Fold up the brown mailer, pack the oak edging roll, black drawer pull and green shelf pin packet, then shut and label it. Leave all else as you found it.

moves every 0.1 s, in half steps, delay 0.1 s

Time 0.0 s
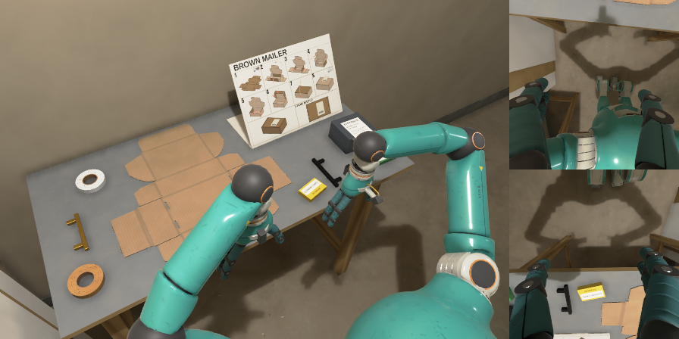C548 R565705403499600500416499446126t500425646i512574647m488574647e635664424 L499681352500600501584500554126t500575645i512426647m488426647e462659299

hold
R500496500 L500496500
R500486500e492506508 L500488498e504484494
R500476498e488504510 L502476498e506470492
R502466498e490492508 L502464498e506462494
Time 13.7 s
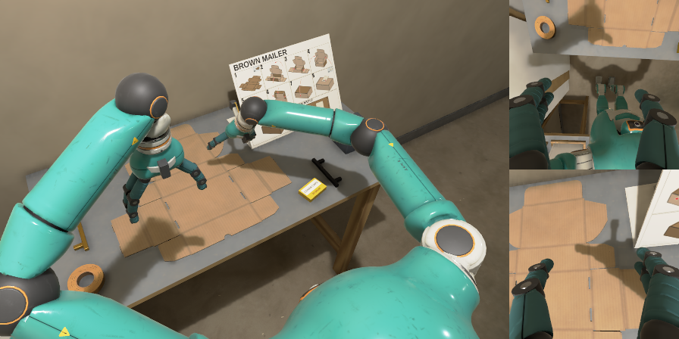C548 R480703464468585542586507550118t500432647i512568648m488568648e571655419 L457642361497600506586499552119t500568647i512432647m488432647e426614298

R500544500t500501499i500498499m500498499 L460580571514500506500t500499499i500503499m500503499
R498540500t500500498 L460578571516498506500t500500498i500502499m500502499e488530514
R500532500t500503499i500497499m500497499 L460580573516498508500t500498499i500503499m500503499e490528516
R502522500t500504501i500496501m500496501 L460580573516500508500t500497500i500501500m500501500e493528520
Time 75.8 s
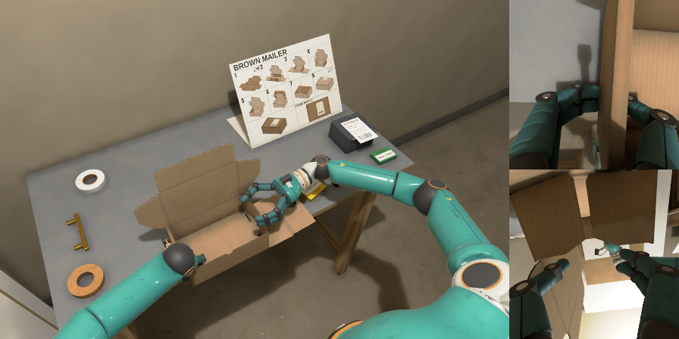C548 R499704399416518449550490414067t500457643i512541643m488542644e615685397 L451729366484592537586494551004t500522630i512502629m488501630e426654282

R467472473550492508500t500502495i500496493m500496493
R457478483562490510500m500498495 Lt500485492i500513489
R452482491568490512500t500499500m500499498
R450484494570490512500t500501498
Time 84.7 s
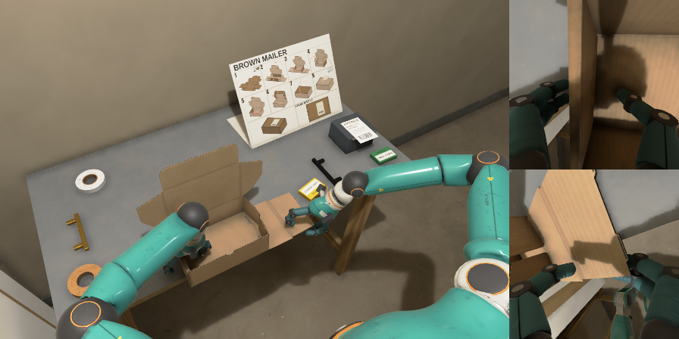C548 R533733404443582496582557506048t500467630i512532631m488532631e636659396 L453725373479597509585514550068t500542644i512457645m488457645e435654302

Lt500510501
R498500502 L498526498
R498480500500492500500 Lt500510501
R494456496500482500500 Lt500511501
R486440494500468500500
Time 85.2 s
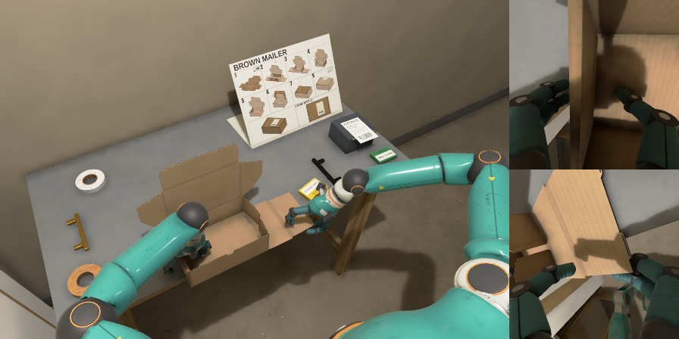C548 R533728404443582492581557512048t500467630i512532631m488532631e636657396 L453725373479597509585514550068t500542644i512457645m488457645e435654302

R478432489500454500500i500499499 Lt500512501
R464430485500454500500
R451432483500462500500e446486516
R439438480498476500500e440482516 Lt500513501
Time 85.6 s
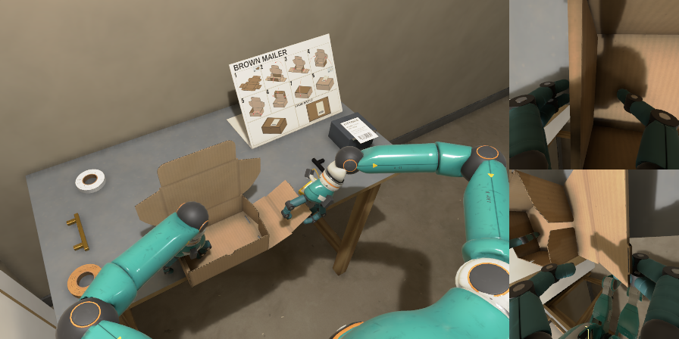C548 R526713400448582475573557537048t500467630i512532630m488533631e629654399 L453725373479597509585514550068t500542644i512457645m488457645e435653302

R433446476498490500500i500499500
R431456470m500498500
R429460468
R427470464m500498499
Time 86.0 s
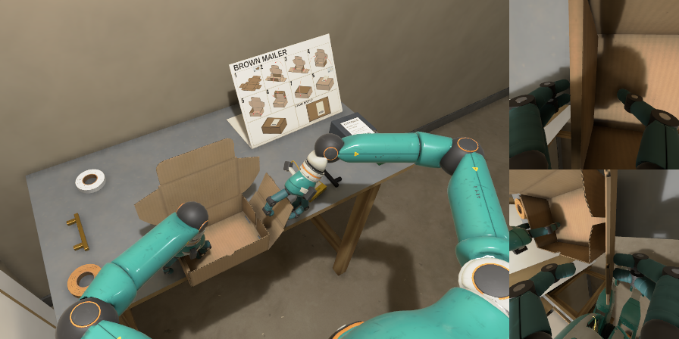C548 R512702393450582472572558540048t500467630i512532630m488532631e616651401 L453725373479597509585514550068t500543644i512457645m488457645e435653302

R427480464500500500500i500499500
R437490470
R453498477
R474500487
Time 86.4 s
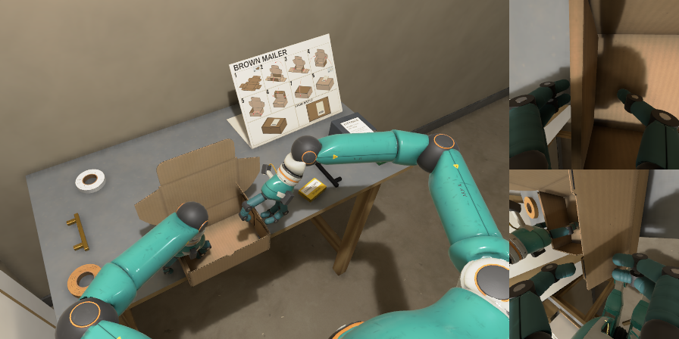C548 R499699386450582472572557540048t500467630i512532630m488532630e603650402 L453725373479597509585514550068t500543644i512457645m488457645e435653302

hold
R496504502i500499500
hold
R500502504m500498501
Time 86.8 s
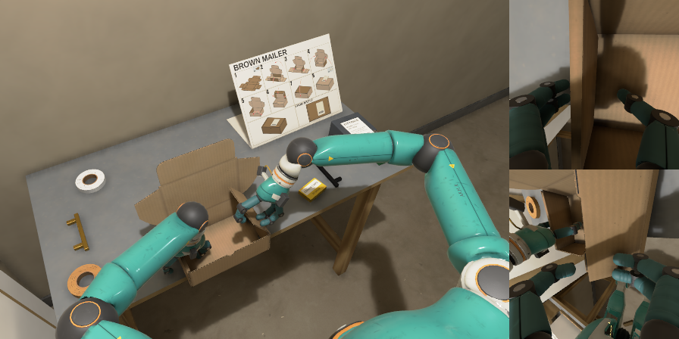C548 R498699385450582472572557540048t500467630i512532630m488531630e602650402 L453725373479597509585514550069t500543644i512457645m488457645e435653302

R523496517
R551488532e552486498
R573480546m500500501
R586474553
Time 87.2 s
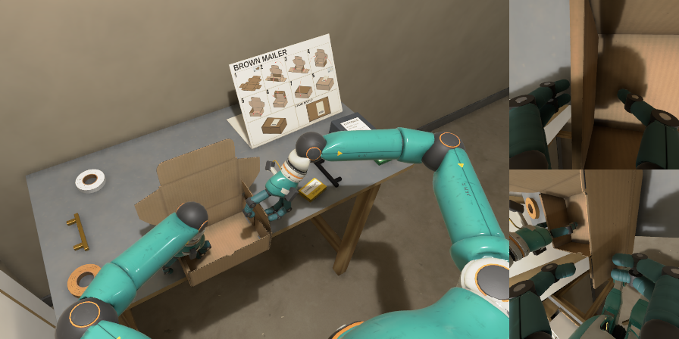C548 R508696391450582472571558540047t500467630i512531630m488530631e612648401 L453725373479597509585514550069t500543644i512457645m488457645e435653302

R590476557
R588478559m500501500
R586496563502500500500
R582518566504502502500m500501499
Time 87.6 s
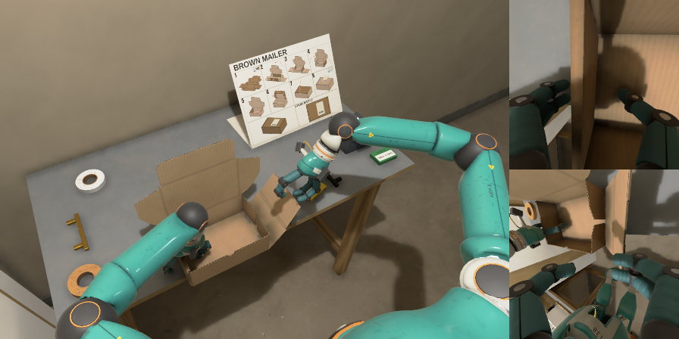C548 R528692404449582473571558540047t500467630i512531630m488531631e629647398 L453725373479597509585514550069t500543644i512457645m488457645e435653302

R570542564514504506500
R560560564528508511500
R550576560536512515500e565504470
R542584555539514519500 Lt500511501
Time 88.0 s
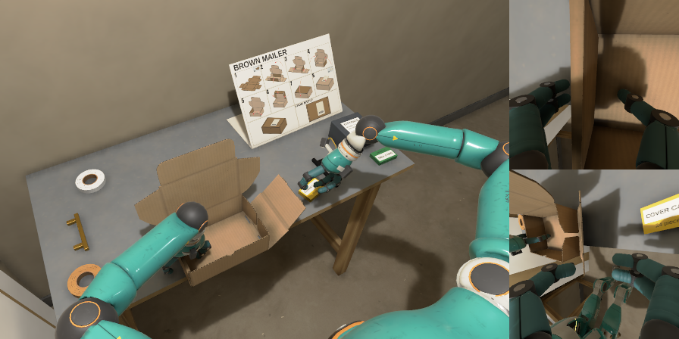C548 R541704418441581491569555546047t500467630i512531630m488532630e644649392 L453725373479597509585514550069t500543644i512457645m488457645e435653302

R519580537535512517500
R493570518526510513500
R462542497512506510500
R441514484500500508500
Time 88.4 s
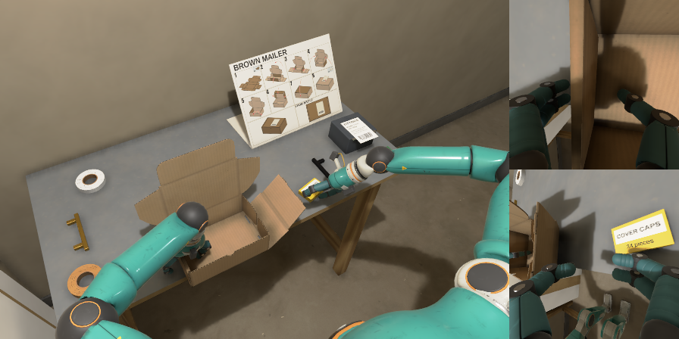C548 R541718422433574511567553552047t500467630i512531630m488532630e647653391 L453725373479597509585514550069t500543644i512457645m488457645e435653302

R433490482494498510500
R436476486492496510500
R438468488492496510500e465502517
R438464488492498508500
